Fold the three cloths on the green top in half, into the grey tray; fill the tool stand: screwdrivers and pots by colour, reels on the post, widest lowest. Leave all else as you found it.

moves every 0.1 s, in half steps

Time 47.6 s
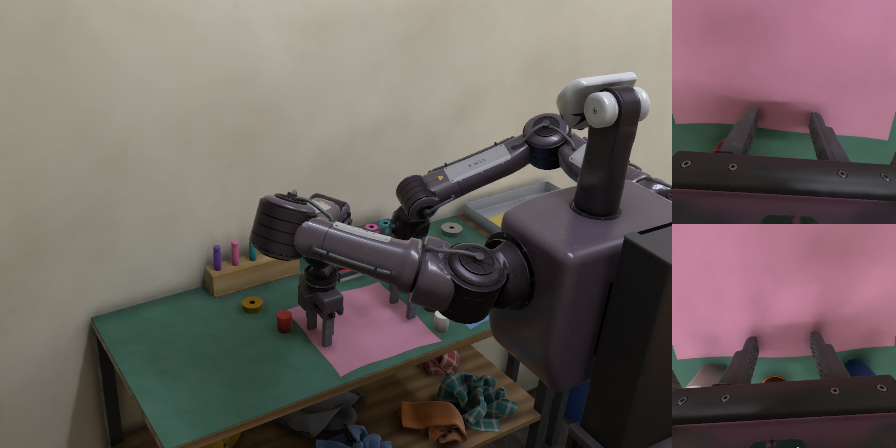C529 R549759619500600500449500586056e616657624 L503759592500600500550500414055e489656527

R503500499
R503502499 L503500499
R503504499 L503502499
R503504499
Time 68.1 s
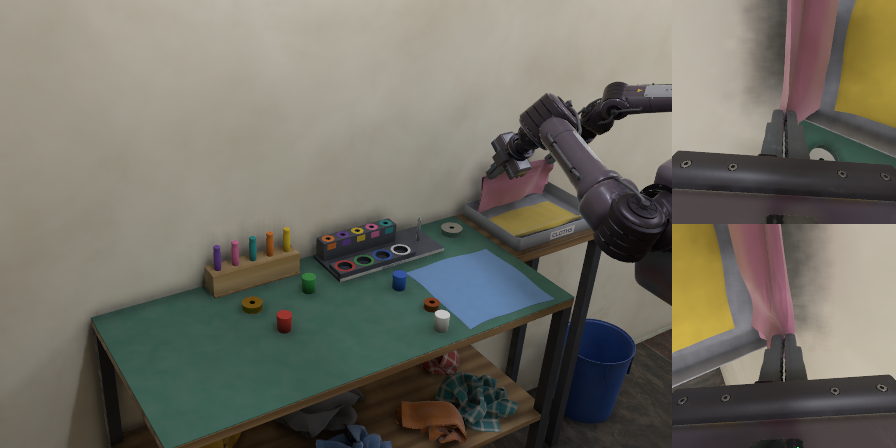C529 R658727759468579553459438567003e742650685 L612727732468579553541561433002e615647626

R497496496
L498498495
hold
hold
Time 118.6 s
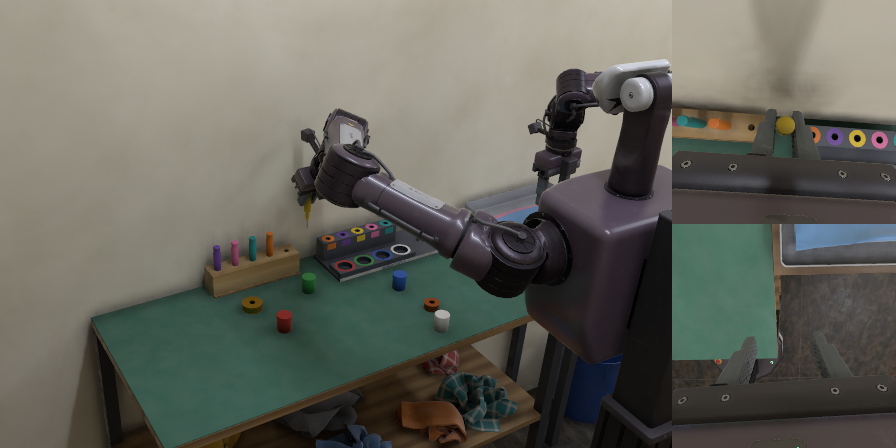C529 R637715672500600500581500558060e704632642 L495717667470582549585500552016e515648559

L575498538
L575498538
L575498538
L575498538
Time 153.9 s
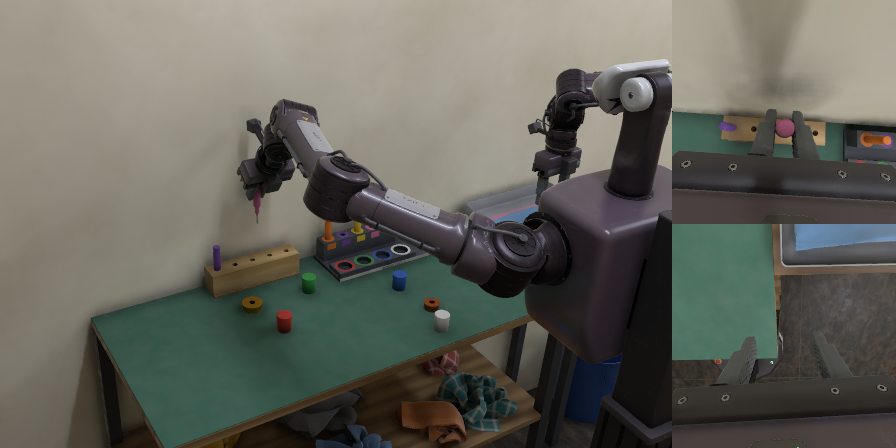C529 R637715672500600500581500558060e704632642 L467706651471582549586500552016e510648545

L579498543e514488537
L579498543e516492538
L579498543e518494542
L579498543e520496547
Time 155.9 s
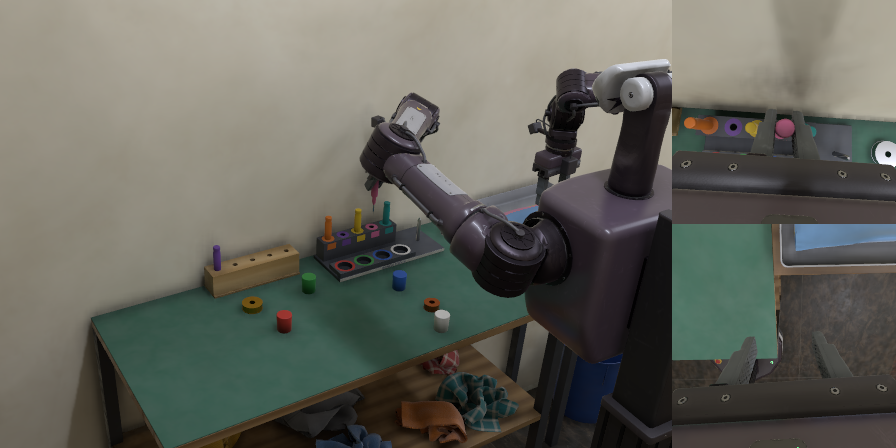C529 R637715672500600500581500558060e704632642 L532719689470582549586500552016e534649584

L502530496
L499520497
L497508496
hold
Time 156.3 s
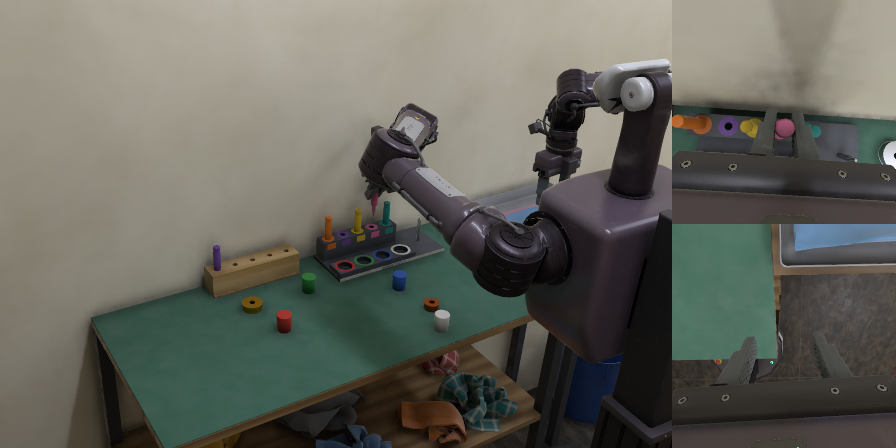C529 R637715672500600500581500558060e704632642 L532724689470582549586500552016e533652585

L500498496
hold
hold
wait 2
L498500495e506498506
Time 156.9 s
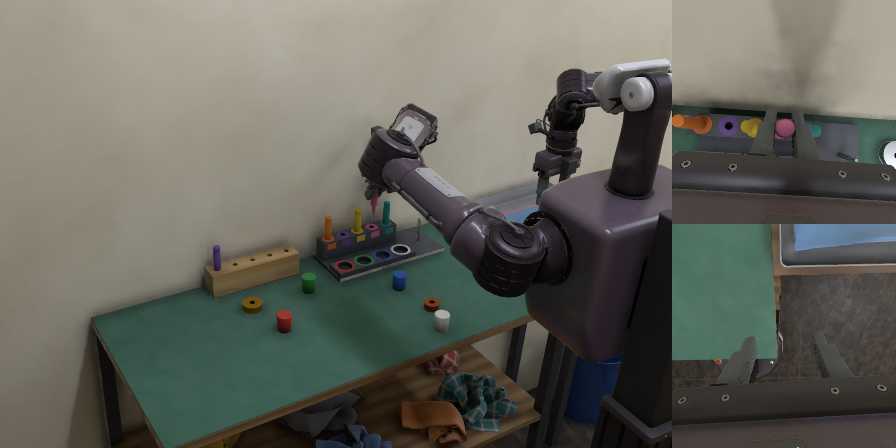C529 R637715672500600500581500558060e704632642 L532724689470582549586500552016e533652585

hold
L499498497
hold
hold
L499500497
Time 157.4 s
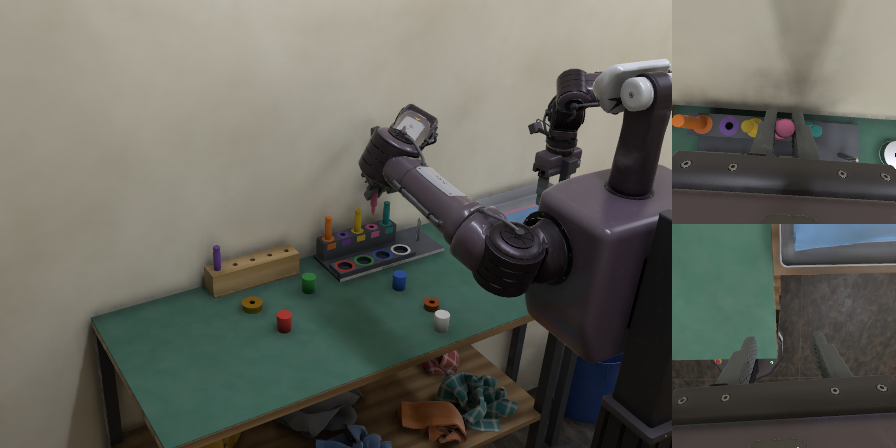C529 R637715672500600500581500558060e704632642 L532724689471582549586500552016e533651584

L499504497502498501500
L499508497
L499510497
L499510497
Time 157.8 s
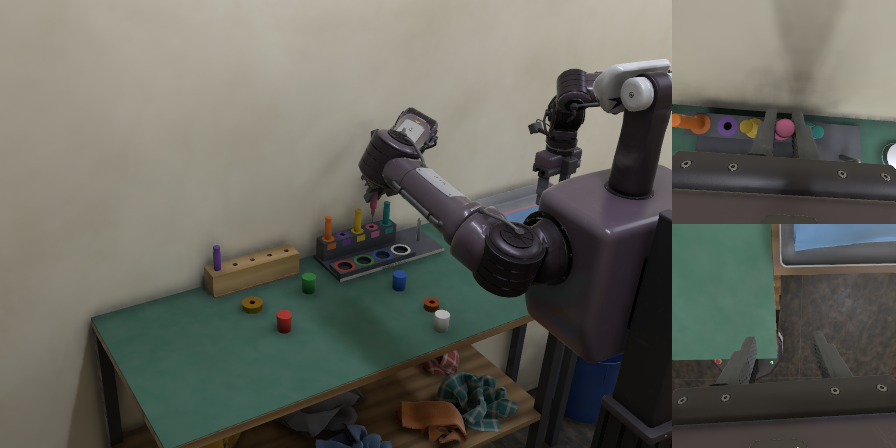C529 R637715672500600500581500558060e704632642 L532726689470582549585500552016e533652585

L499510497
L499510497
L499510497
L499508497
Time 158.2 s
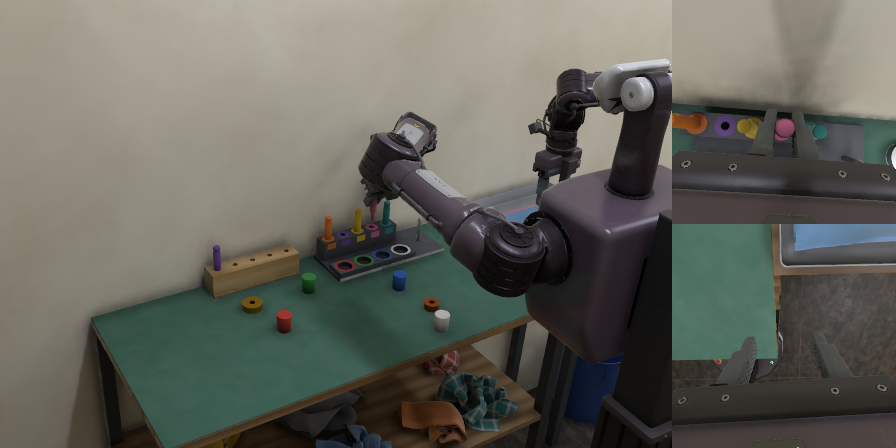C529 R637715672500600500581500558060e704632642 L532729689470582549585500552016e533653585

L499508497
L499510497
L499510497
L499510497
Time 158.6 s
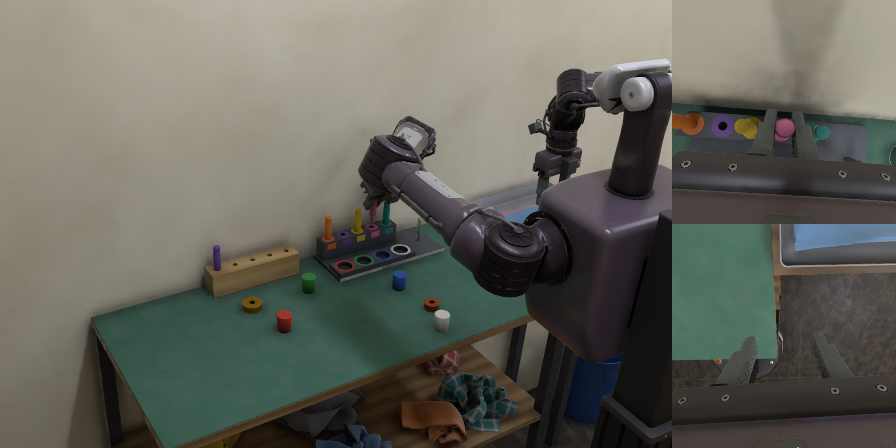C529 R637715672500600500581500558060e704632642 L532731690470582549585500552016e533655586

L499508497
L500508496
L500510496
L499510497
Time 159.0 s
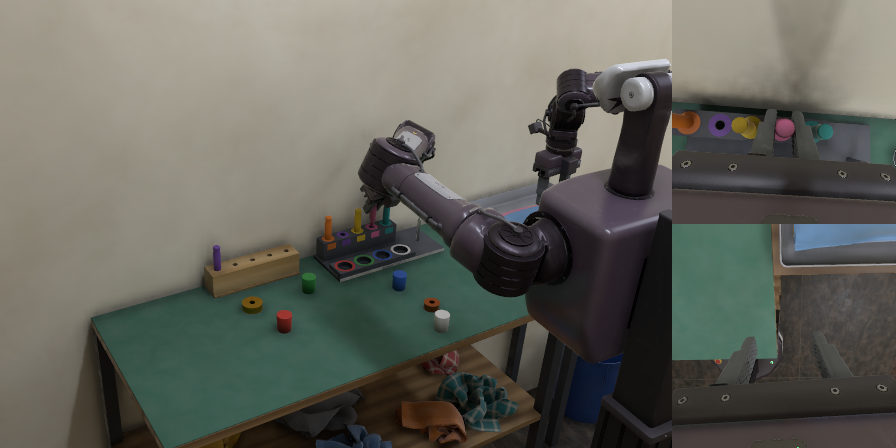C529 R637715672500600500581500558060e704632642 L532734690470582549585500552016e533656586

L499510497
L499510497
L499508497
L500508496
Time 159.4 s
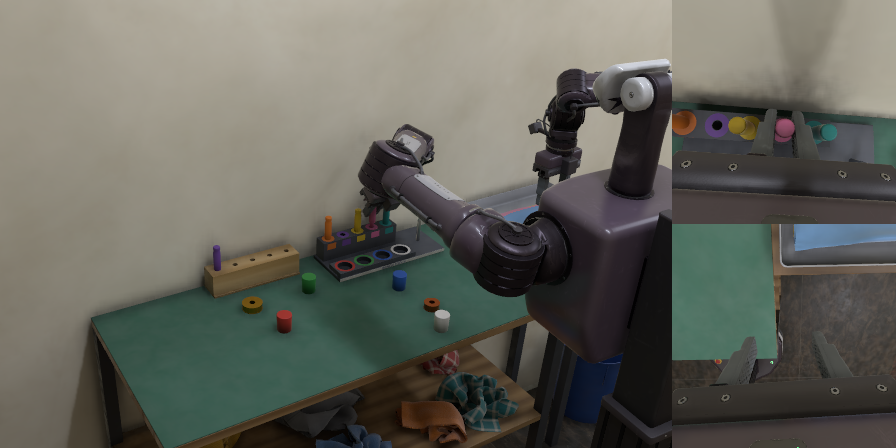C529 R637715672500600500581500558060e704632642 L532736690470582549585500552016e533658586

L500510496
L499510497
L499508497
L500508496
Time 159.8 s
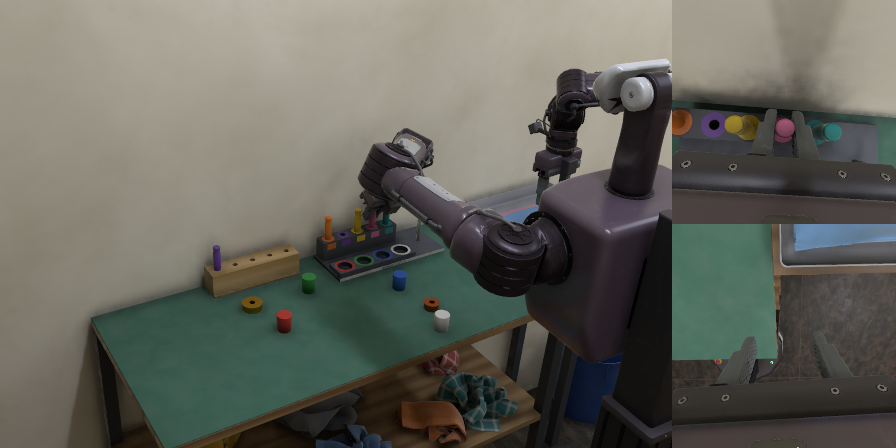C529 R637715672500600500581500558060e704632642 L532739690470582549585500552016e533659586

L500506496
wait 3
L499498497500500500512
hold
hold
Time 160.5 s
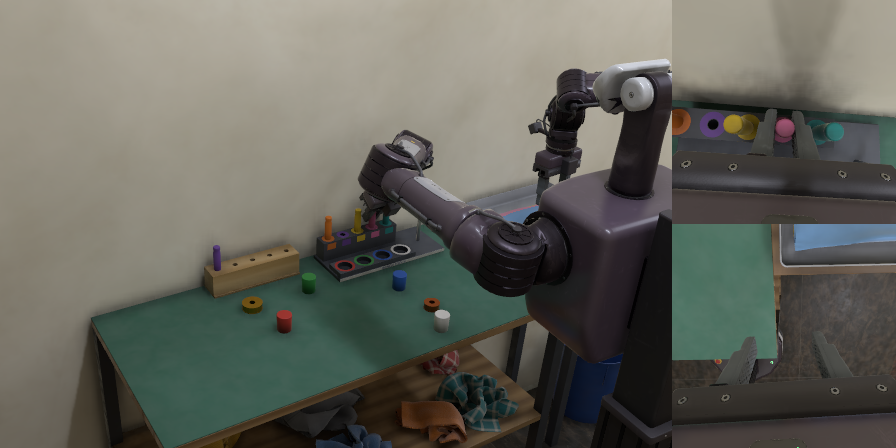C529 R637715672500600500581500558060e704632642 L532739690470582549585500552016e533659586

hold
hold
hold
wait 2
L505488491e502490496
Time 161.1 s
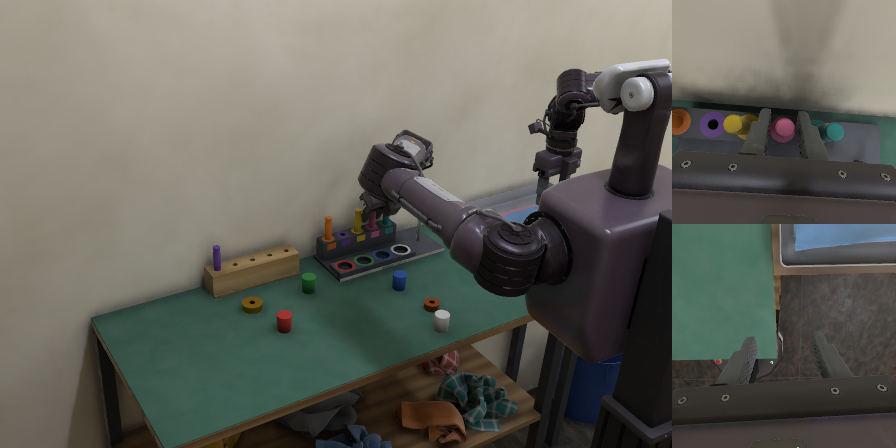C529 R637715672500600500581500558060e704632642 L532739690470582549585500552028e533659587

L510474482e498480495
L512462474
L514456471
L514454469501500498500
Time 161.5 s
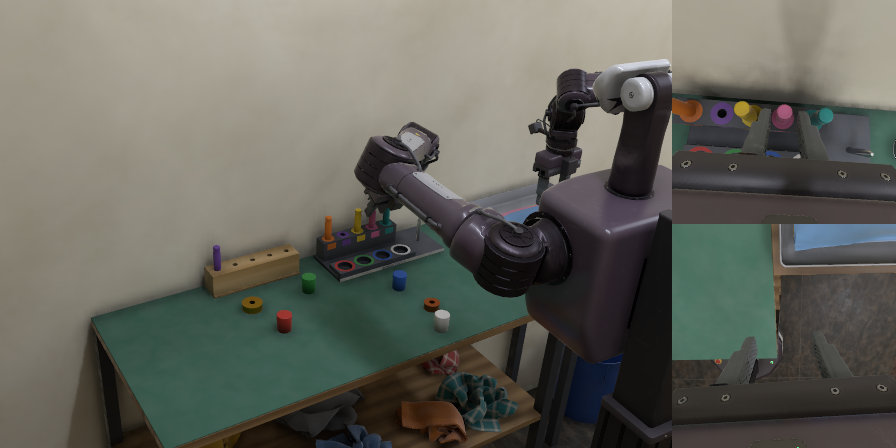C529 R637715672500600500581500558060e704632642 L535732685470582549585500552028e531654583

L507456465
L482464458
L453478452e465484456
L432488449e460490448
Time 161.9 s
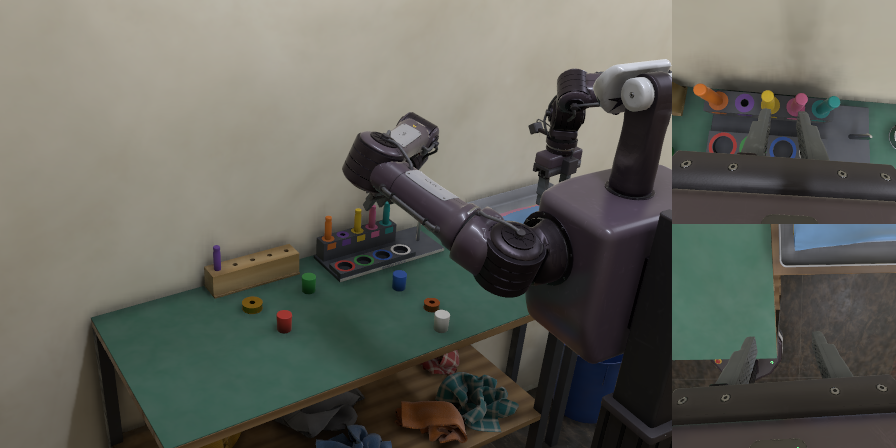C529 R637715672500600500581500558060e704632642 L531725677470582550585500552028e524649575

L421496448e457502445
L420502450e460508444
L419502452e465504442
L419502452
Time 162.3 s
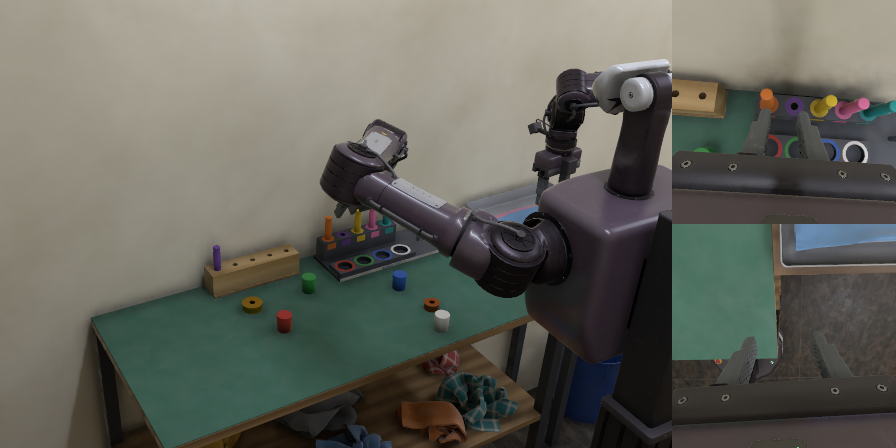C529 R637715672500600500581500558060e704632642 L515725667470582549585499552028e515649561

L420500450
L420502450
L419500452
L419500452e486504454
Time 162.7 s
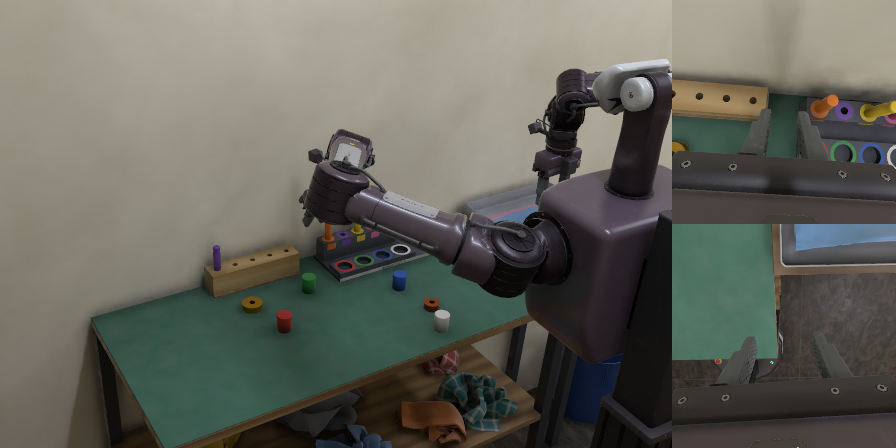C529 R637715672500600500581500558060e704632642 L497725656470582549585499552028e509652547

L420500450
L422500451
L422500451
L421500453
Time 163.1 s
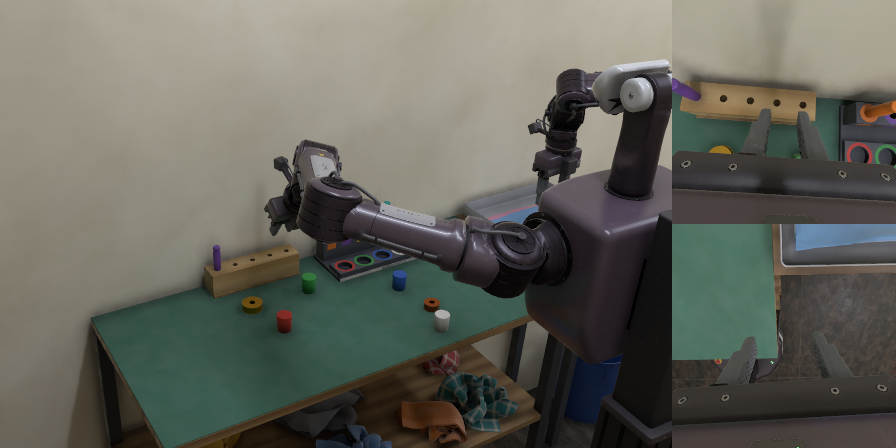C529 R637715672500600500581500558060e704632642 L477725644470582549585499552028e507654536

L421500453e496508475
L422500451e497504480
L421500453e499502486
L423506458
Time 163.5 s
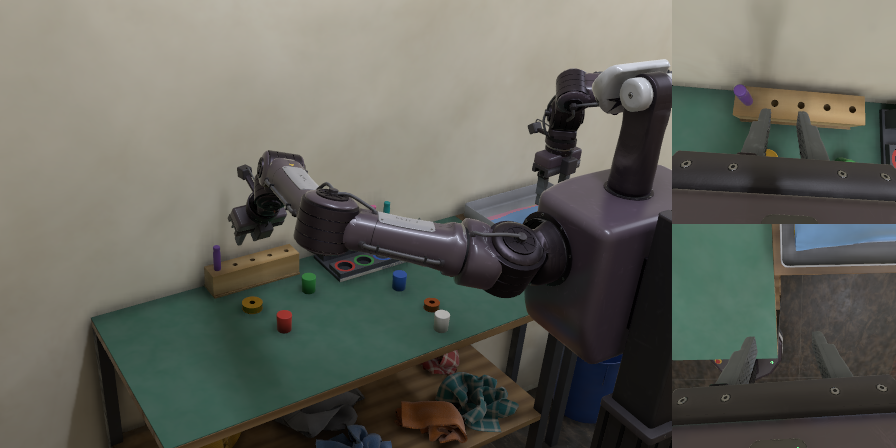C529 R637715672500600500581500558060e704632642 L459726634471582549585499552028e506656530

L428512465
L450522484
L472528505
L486532517
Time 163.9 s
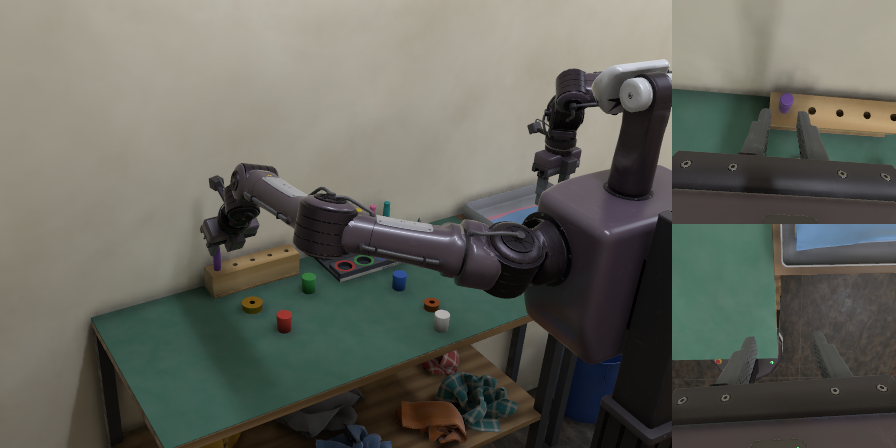C529 R636715672500600501581499558060e704632642 L446731630471582549585499552028e506658532

L490532522
L490534522
L491532520
L494524515
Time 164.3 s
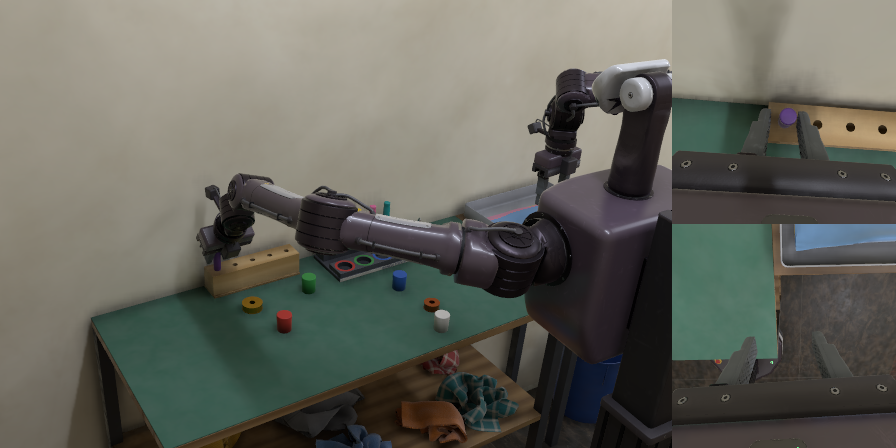C529 R637715672500600500581499558060e704632642 L443739635471582549585499552028e506662540

L495516509
hold
L503500499
hold
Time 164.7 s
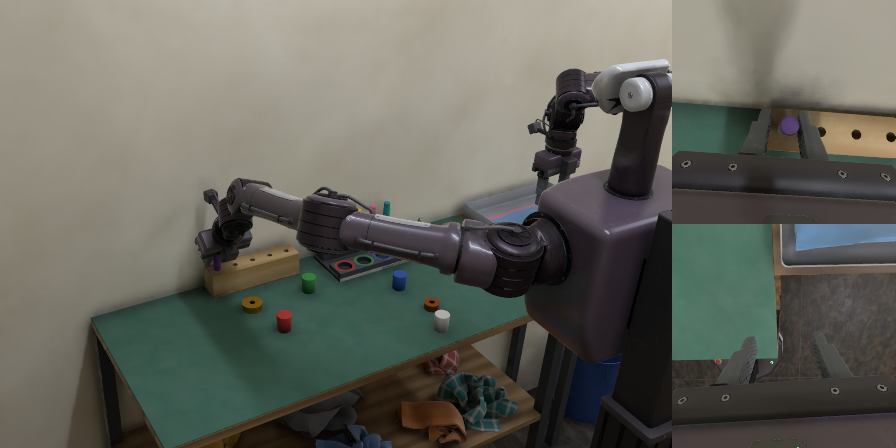C529 R637715672500600500581499558060e704632642 L443742637470582549585499552028e506663543

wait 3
L504496500
hold
hold
L504496497
hold
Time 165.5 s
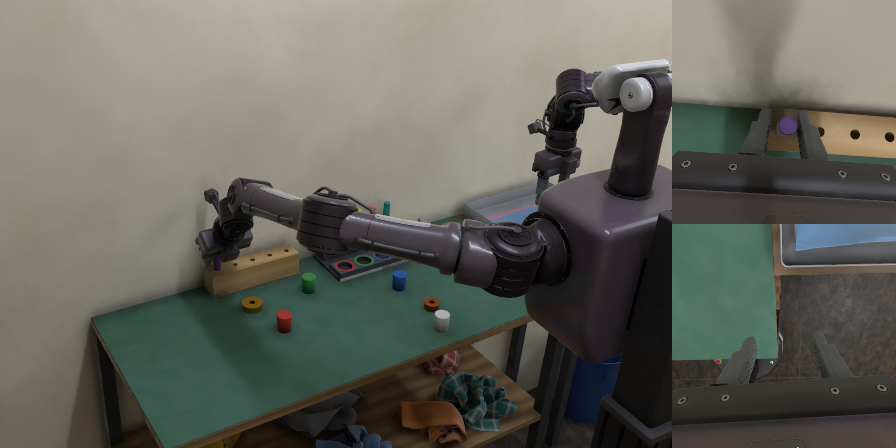C529 R637715672500600500581499558060e704632642 L443742637470582549585499552028e506663543

hold
L503498499500502500472
hold
hold
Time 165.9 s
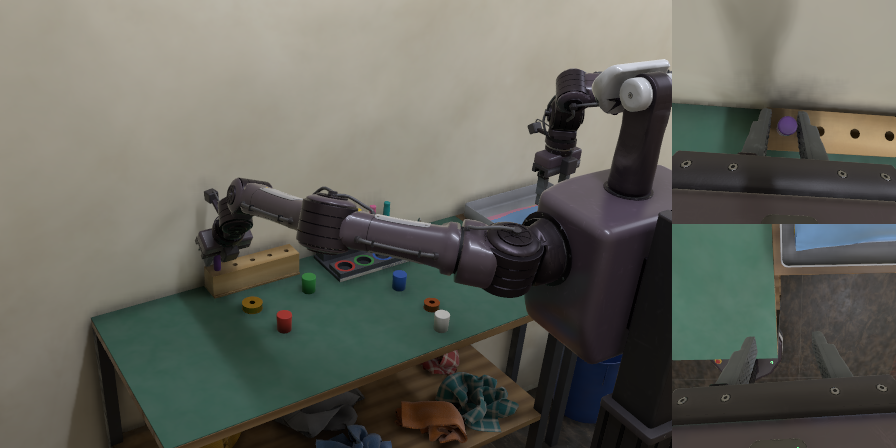C529 R637715672500600500581499558060e704632642 L443742637471582550586499551020e506663543

hold
hold
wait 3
L503484499
L503468499
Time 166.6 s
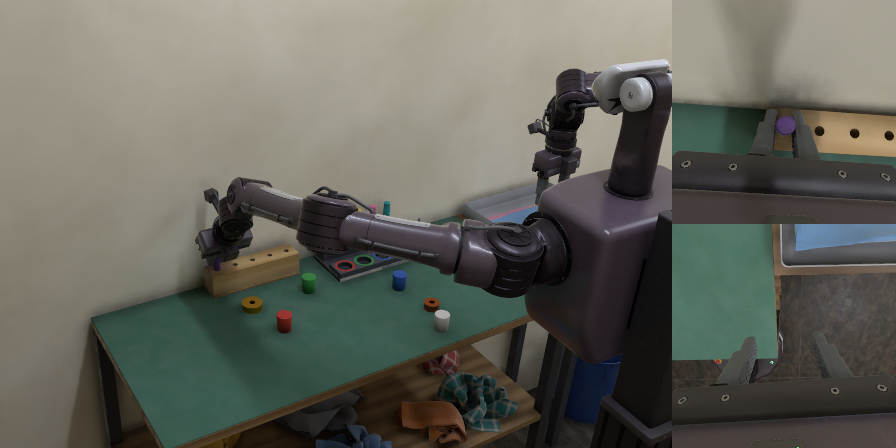C529 R637715672500600500581499558060e704632642 L443741637471582550586499551016e506663542

L504454497
L504446497e504474505
L503442499499498502500
L503442499
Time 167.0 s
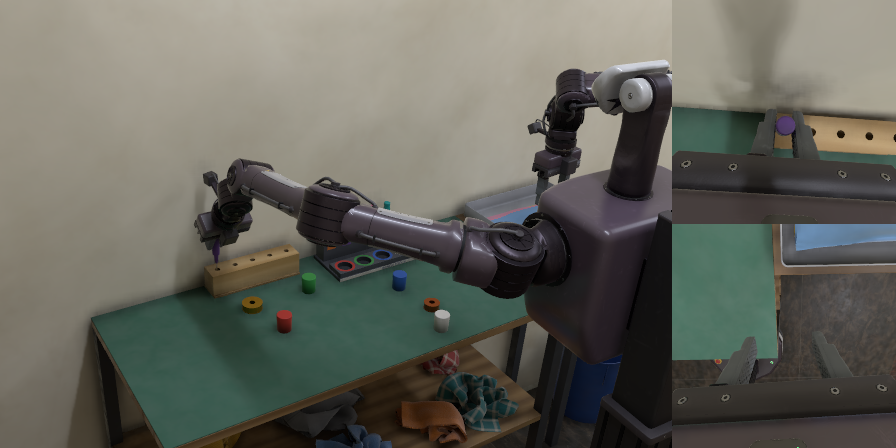C529 R637715672500600500581499558060e704632642 L443731637471582550586499552016e507657541

L503442499
L503442499
L503442499
L504442500
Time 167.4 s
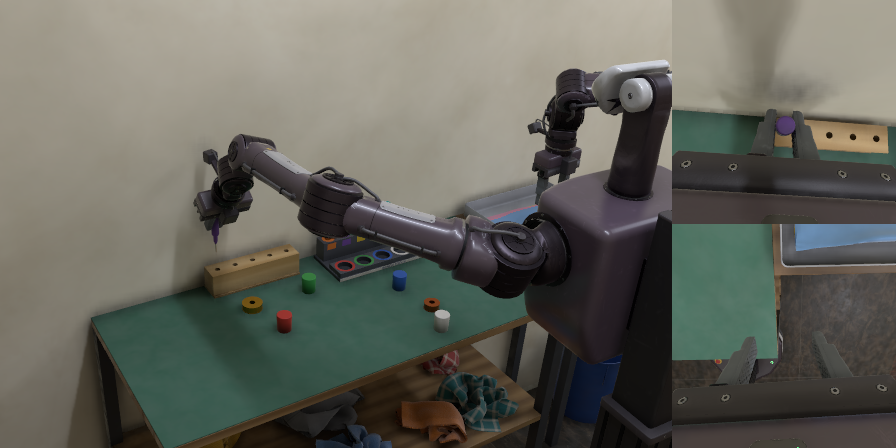C529 R637715672500600500581499558060e704632642 L443717637470582549585500552016e508653541

L513444505
L526450512
L548464524e508478515
L571478536e507480520
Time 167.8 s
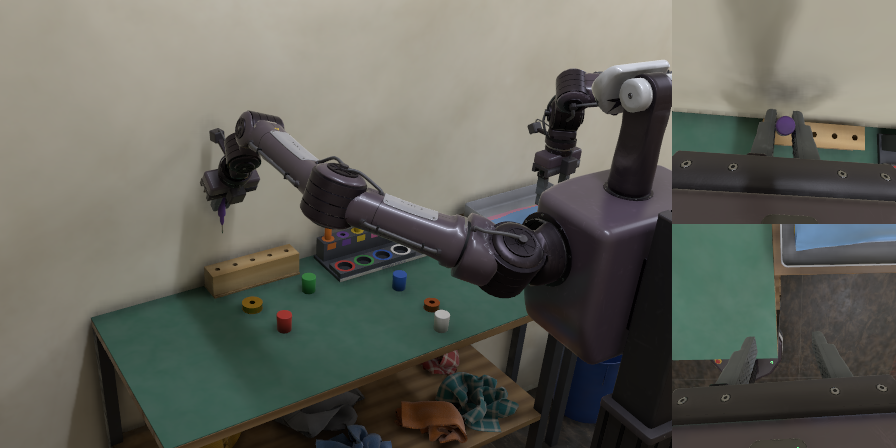C529 R637715672500600500581499558060e704632642 L448707640470582549585500552016e509648541

L579490543
L579496543
L579500543
L581498544
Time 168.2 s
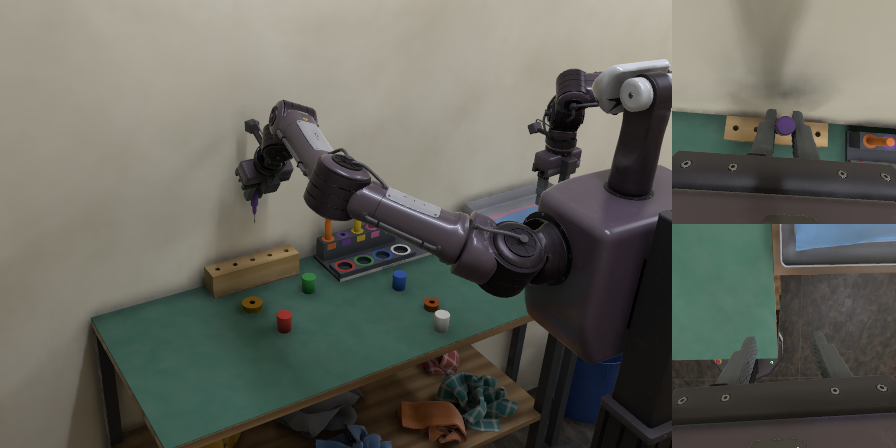C529 R637715672500600500581499558060e704632642 L463706649470582549585500552016e510647545

L581498544e515488540
L580500541e517486544
L579498543
L579498543
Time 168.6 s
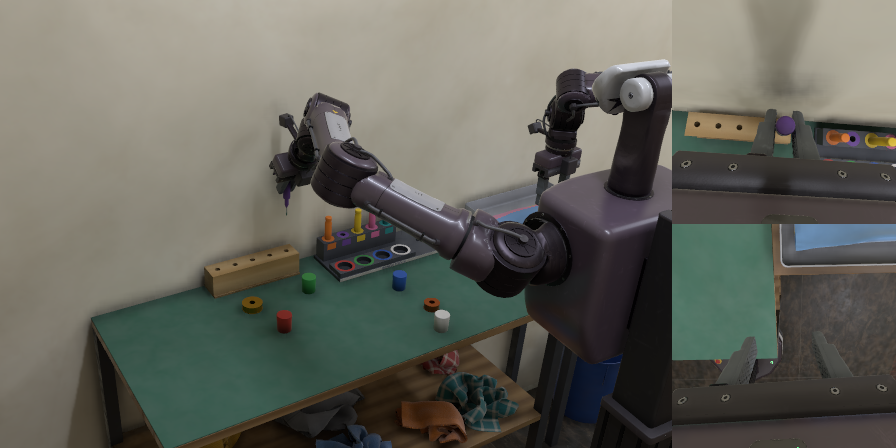C529 R637715672500600500581500558060e704632642 L483706660470582549585500552016e513644552

L579498543
L578500540
L579498543e532490554
L577498542
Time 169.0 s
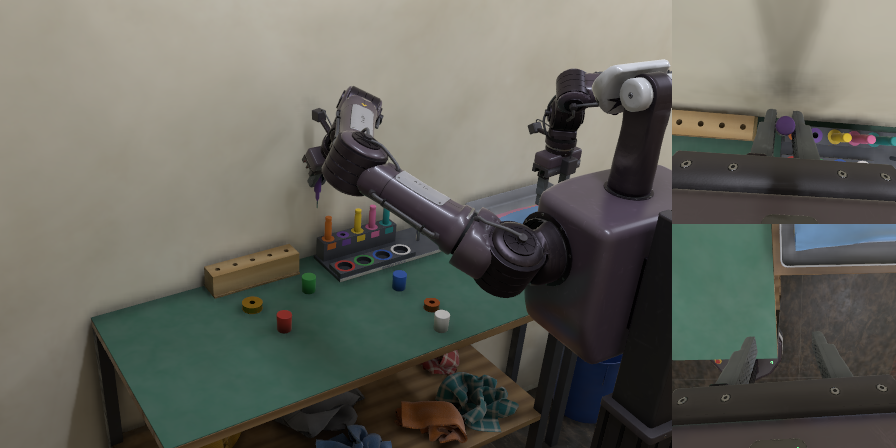C529 R637715672500600500581499558060e704632642 L500707670470582549585500552016e518643562

L576502541
L568512535
L543524521
L515534506
